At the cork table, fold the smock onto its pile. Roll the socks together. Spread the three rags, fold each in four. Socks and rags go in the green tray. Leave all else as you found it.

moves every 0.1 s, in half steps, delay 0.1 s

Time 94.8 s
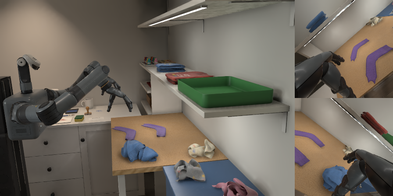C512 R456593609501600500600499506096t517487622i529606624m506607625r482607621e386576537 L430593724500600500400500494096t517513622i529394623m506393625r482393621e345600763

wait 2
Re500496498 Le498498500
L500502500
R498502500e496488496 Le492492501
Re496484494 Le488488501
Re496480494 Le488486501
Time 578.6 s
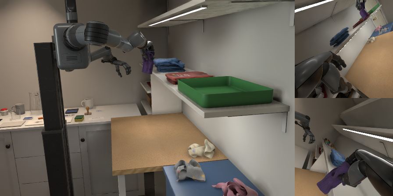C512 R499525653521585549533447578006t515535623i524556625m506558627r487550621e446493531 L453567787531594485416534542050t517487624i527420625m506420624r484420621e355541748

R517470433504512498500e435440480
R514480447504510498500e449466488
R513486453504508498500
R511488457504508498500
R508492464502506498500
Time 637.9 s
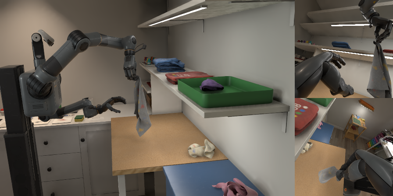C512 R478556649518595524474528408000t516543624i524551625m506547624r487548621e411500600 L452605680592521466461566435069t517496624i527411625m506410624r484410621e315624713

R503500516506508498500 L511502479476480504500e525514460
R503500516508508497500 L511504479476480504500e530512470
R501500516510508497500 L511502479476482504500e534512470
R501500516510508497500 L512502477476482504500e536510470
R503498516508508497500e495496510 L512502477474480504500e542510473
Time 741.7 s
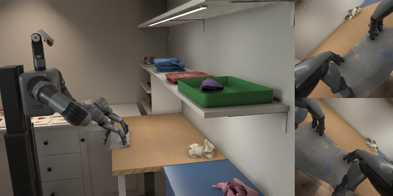C512 R443651635497600499599503513096t517489622i529604624m506606624r482605621e413580544 L444651679498600500400498502096t517512622i529396624m506393624r482395621e353615739

R518504501m500501500 L516506503
R518504501 L516506503
R520504501 L516504503
R514504501
R506502500 L506506500m500498501
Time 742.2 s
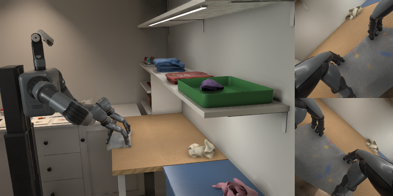C512 R447651635497600499599503513096t517489622i529604624m506604625r482605621e414580545 L447651680498600500400498501096t517512622i529396624m506395624r482395621e355615739

Lr500499499
R502504500m500503499 L502504502
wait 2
Rm500501500
Lm500496499
hold
R504502500 L506506500
R506502500 L510504501
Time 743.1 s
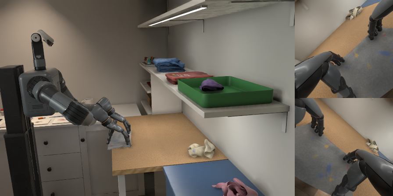C512 R448651636497600499599503513096t517489622i529604624m506606624r482605621e414580545 L448651680498600500400498502096t517512622i529396624m506396625r482395621e356615739

R506502500m500500501 L512504503r500500501
R506502500 L512504503m500496499
L508504501
Rm500501500 L504504498500500502500
hold
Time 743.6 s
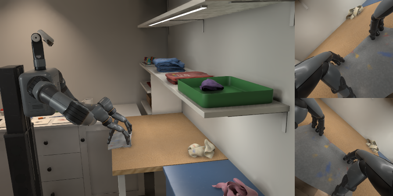C512 R449651636497600499599503513096t517489622i529604624m506604625r482605621e414579545 L450651680498600500400498501096t517512622i529396624m506394624r482395621e357615738

L502504500m500498500
Rm500502499 Lr500501500
hold
R502502500m500503499 Lm500499500
R502494500 L502496500
R502484500m500502500 L502486500m500499501
R502472500m500500501 L502472500
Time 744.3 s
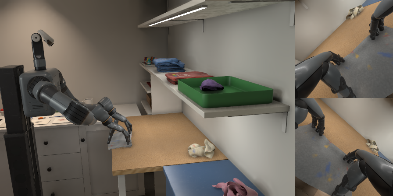C512 R449650636496600499599504513096t517489622i529604624m506607624r482605621e414579545 L450650680497600500400497501096t517512622i529396624m506393624r482395621e357615738

R500462500m500499500 L502462500m500501500
R488464503503498492500m500498500 L504460496500510500500m500502500
R476472506505496480500 L507466490500520500500
R466484506506494472500 L511476489498528498500
R462492505506492470500e484518493 L511486487498532498500
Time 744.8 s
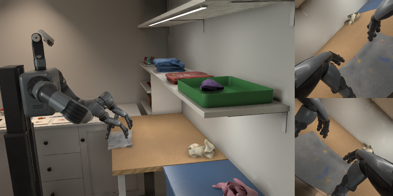C512 R446642636506600502599493515096t517489622i529604624m506605624r482605621e413577543 L451641679497600500401497512096t517512622i529396624m506394625r482395621e361613739

R461496507506492470500e488520497 L511492487498532500500
R463500508506492470500 L513494487498532498500
R463502510506492470500 L511496487498532498500
R463500510506494470500 L511494485500534498500
R465500508508494472500 L511496485500534500500
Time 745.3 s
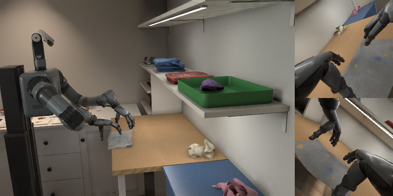C512 R437641638531595508593468520096t517489622i529604624m506605624r482605621e409584542 L454639676499600500408499539096t517512622i529396624m506395625r482395621e365609743

R467504508508494472500 L511498487498532500500
R471506510506494472500e493526514 L511500485498532500500
R473504510506494472500e497522516 L511500485498532500500
R475506510508494474500 L511500483498532500500
R477510510508494474500 L511502483500532500500
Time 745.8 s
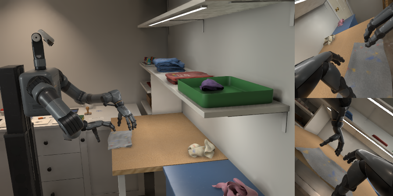C512 R430640641555582516579443522096t517489622i529604624m506605624r482605621e406591545 L457639671499600500425499566096t517512622i529396624m506395625r482395621e371604745

R477512510508494474500 L511502481500532500500
R479514513510494475500 L511502481498532500500
R481516513510494477500 L509504481498532500500
R481518513508494476500e498526526 L509506481500532500500
R481520513508494476500e498526530 L511506481500534500500
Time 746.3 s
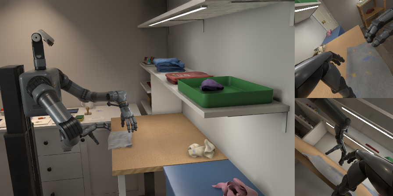C512 R424644645573563526560422520096t517489622i529604624m506605624r482605621e404599550 L460640666499600500452500587096t517512622i529396624m506395625r482395621e380600743

R483522513510494477500e494528530 L511508481498534500500
R485524513509494479500 L509508481500532500500
R485526515507494478500 L507510478500532500500
R489524513507496480500e477530520 L509510481500528500500
R493522512507498484500e473528512 L507510484500524500500
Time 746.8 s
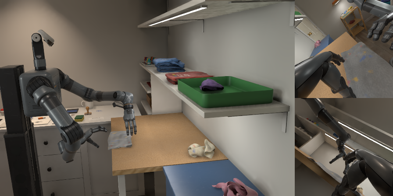C512 R420649649583543535540410516096t517489622i529604624m506605624r482605621e402607558 L463642660499600500481500598096t517512622i529396624m506395625r482395621e389597737

R493518508505498488500e483520511 L505506488500518500500
R496512506505498492500 L503504492500512500500
R498506504502498496500 L502502496500506500500
R500502502
hold
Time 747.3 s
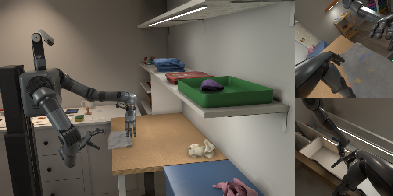C512 R419653651586534537532406513096t517489622i529604624m506605624r482605621e398612561 L464644658499600500494500600096t517512622i529396624m506395625r482395621e393596732

hold
L500504500t500499500i500503501m500501500r500501500
L500506500t500493501i499511501m500507500r501507500
L500508500t500490501i499515501m500512500r501511500
L502506500t500486501i499512500m500512500r501511500
L502506500t500487501i499511500m500512500r501511500
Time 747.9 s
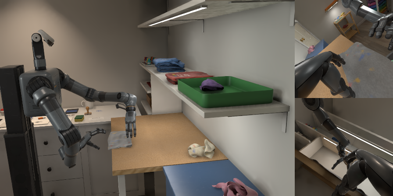C512 R419653651586535537532406513096t517489622i529604624m506605624r482605621e398612561 L464645658499600500494500600081t517504623i528409625m506403625r483404621e393597732

L500506500t500488500i499510500m500512500r501511500
L500506500t500489500i500505500m500511500r501511500
L500506500502502500500t500496500i500504500m500505500r500505500
L500506500t500497500m500504500r500504500
L502506500m500501500
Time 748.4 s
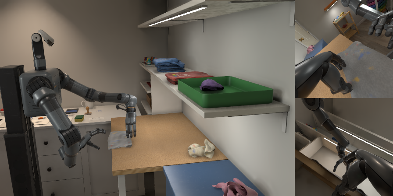C512 R419653651586535537532406513096t517489622i529604624m506605624r482605621e398612561 L464647658499600501495499600054t517489624i527419625m506418625r484418621e393597731

L502506500t500491499i500505499m500503499
L500506500t500501500i500501500m500501500
L500506500500500498500t500501500i500499500
L500506500t500503500
hold
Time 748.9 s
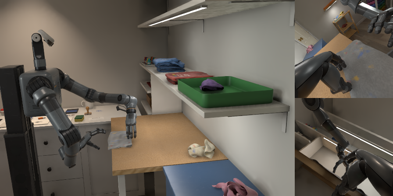C512 R419653651586535537532406513096t517489622i529604624m506605624r482605621e398612561 L465649658500600501495499600050t517487624i526421625m506420625r484419621e393597731

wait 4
L500502500
L500504500
L498506500
L498506500
L500508500
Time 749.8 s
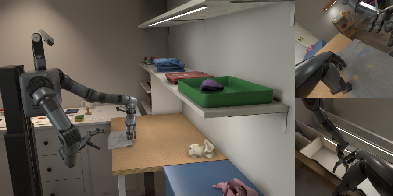C512 R419653651586535537532406513096t517489622i529604624m506605624r482605621e398612561 L465649658500600501495499600050t517487624i527420625m506421625r484419621e393598731

L500508502
Lm500498500
hold
hold
L500500500
L500502500
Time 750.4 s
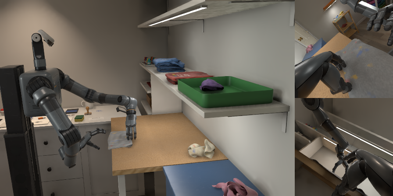C512 R419653651586535537532406513096t517489622i529604624m506605624r482605621e398612561 L465651658500600501495499600050t517487623i527420625m506420624r484419621e393598731

L500506498
L500508500
L500508500
R500500500
hold
hold
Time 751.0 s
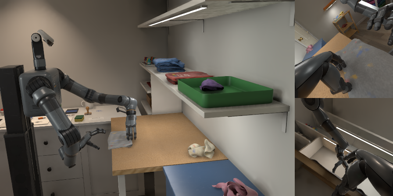C512 R419653651586534537532406513096t517489622i529604624m506605624r482605621e398612561 L465651658500600501495499600050t517487623i527421625m506420624r484419621e393598730

Lt500495500i500505500m500504500r500505500
hold
L500506502t500495500m500504500r500505500
Lt500496500i500505500m500504500r500506500
L500508504t500496500m500504500
Lt500496500m500504500r501506500
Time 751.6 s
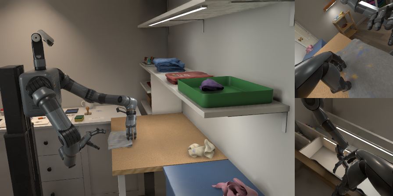C512 R419653651586534537532406513096t517489622i529604624m506605624r482605621e398612561 L465651657500600500495500600042t517482624i526423625m506425624r485426621e393598730

Lt500496500i500505500m500504500r501506500
Lt500496500i500501500m500504500r501506500
Lt500496500m500504500r501506500
Lt500495500m500504501r501506500
Lt500495500i500501500m500504501r501506500
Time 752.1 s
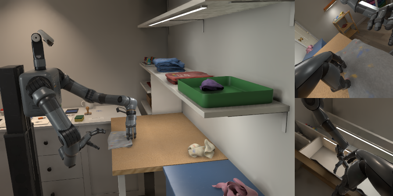C512 R419653651586534537532406513096t517489622i529604624m506605624r482605621e398612561 L465651657500600500495500600034t517478624i526423625m506431624r486435621e393598730

L500506504t500495500i500501500m500505500r501506500
Lt500494500m500506500r501506500
L500508502t500494500i500501500m500506500r501506499
Lt500494500m500506500r501506499
Lt500493500i500501500m500506500r501506500
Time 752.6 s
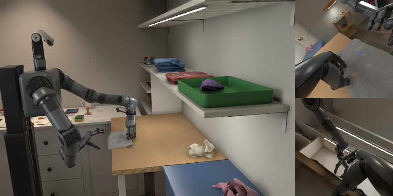C512 R419653651586534537532406513096t517489622i529604624m506605624r482605621e398612561 L465651658500600501495499600026t517473624i526422625m506439625r487444621e393598730

L500508502t500492499i500501500m500506500
Lt500497499m500506500r500505500
Lm500506500
L500506500i500501500m500506499
Lt501492498i500503500m500502499r499489500
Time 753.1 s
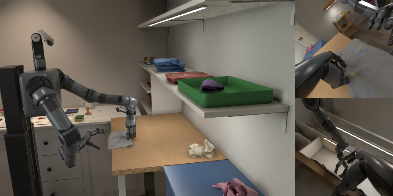C512 R419653651586534537532406513096t517489622i529604624m506605624r482605621e398612561 L465651658500600501495499600019t516470624i526422625m506447625r487452621e393598730

Lt502480494i499510499m500503497
L500508502t504470488i499516497m500506496
Lt504473488i499517496m500507496
Lt502482491i499513497m500508497r500501500
Lt500491496
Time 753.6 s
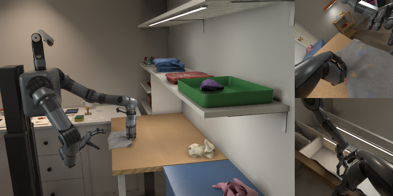C512 R419653651586534537532406513096t517489622i529604624m506605624r482605621e398612561 L465651657500600501495499600000t520445616i525433623m506453622r486441621e393598730

Li499509498m500505498r500502500
L500506502t500493497m500505498r500502500
Li499509498m500506498r500502500
L500508504t501492496r500502500
Lt501491496r500502500
Li499510497
L500508504t501491495
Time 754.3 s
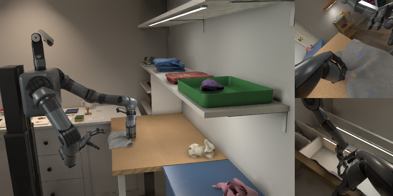C512 R419653651586534537532406513096t517489622i529604624m506605624r482605621e398612561 L465651657500600500495500600000t519442616i525435623m506457623r487446621e393598730

Lt501491495r500501500
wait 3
L500506504
hold
hold
L500498502
L500496504
L500494502
L500490500
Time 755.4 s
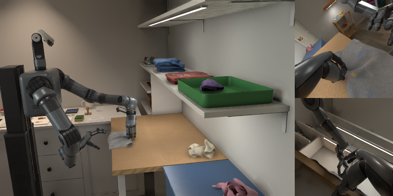C512 R419653651586535537532406513096t517489622i529604624m506605624r482605621e398612561 L465651658500600501495499600000t519441616i525435623m506457623r487446621e393598730

L500488500
L500488500
hold
hold
hold
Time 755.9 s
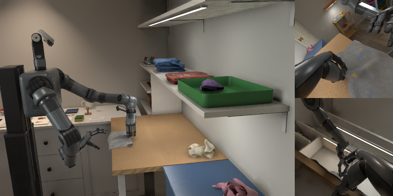C512 R419653651586535537532406513096t517489622i529604624m506605624r482605621e398612561 L465649658500600501495499600000t519441616i525435623m506457623r487446621e393598731

L496498498
L490498497
L488500499
L488500501
L488500501
L490502499
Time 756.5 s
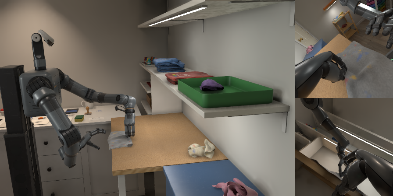C512 R419653651586535537532406513096t517489622i529604624m506605624r482605621e398612561 L463648658500600501495499600000t519441616i525435623m506457623r487446621e392598732

L490500499
L490500499
L492500499
hold
Lt501491495
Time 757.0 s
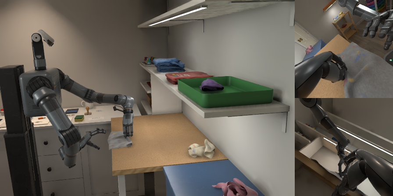C512 R419653651586535537532406513096t517489622i529604624m506605624r482605621e398612561 L460648658500600501495499600000t519441616i525435623m506457623r487446621e390599734

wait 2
R504502500t500505501i499491501m500494500r500495500
R508504503t500510501i499485501m500488500r501489500 Lr500501500
R512506505500500498500t500511501i499486501m500487501r501489500
R514508505500500496500t500512500i499488500m500487500r501489500
R516508505502500496500t500511500i499489500m500488500r501489500
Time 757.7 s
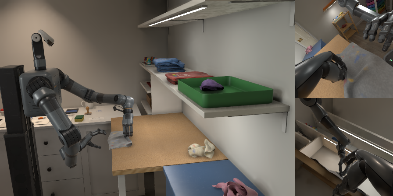C512 R420653651586534537531406513079t517498624i528591625m506595624r483595621e398612562 L460648658500600501495499600000t519441616i525435623m506457623r487447621e390599734

R516506507t500511500i500496500m500489500r501489500
R516504507500500498500t500505500i500496500m500495500r500496500
R518502505t500504500i500498500m500497500r500495500
R518500507t500503500
R518498507t500502500
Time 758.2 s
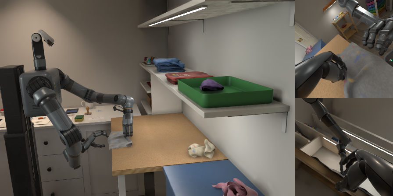C512 R425655653587531538529405512055t517510624i527581625m506581625r484583621e399613564 L460648658500600501495499600000t519441616i525435623m506457623r487447621e390599734

R518496507t500509499i500495499m500496499
R516496507t500501500i500499500m500499500
R513494509
R513492509
R512492507i500501500
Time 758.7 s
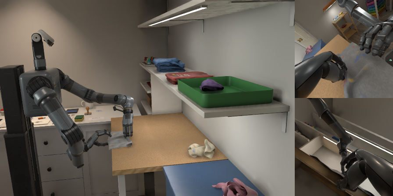C512 R429654655587531538529405512048t517515624i526579625m506579624r484580621e400612565 L460648658500600501495499600000t519441616i525435623m506457623r487447621e390599734

R508494505
hold
hold
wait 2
R502500500
R504500500
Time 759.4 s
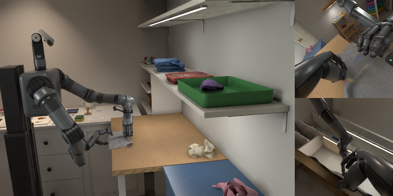C512 R431653656587532538529405512050t517513624i527580625m506580625r484580621e401611565 L460648658500600501495499600000t519441616i525435623m506457623r487447621e390599734

R504500500
R504500500
R504500500
R504500500
R504500500
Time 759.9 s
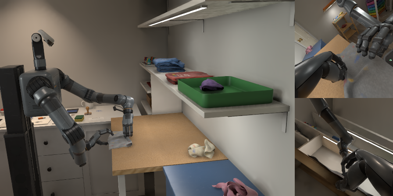C512 R432653656587532538529405512050t517513624i527580625m506580625r484580621e401611565 L460648658500600501495499600000t519441616i525435623m506457623r487447621e390599734

R504498500
R504498500
R504500500
R504500500500500498500
R504500500
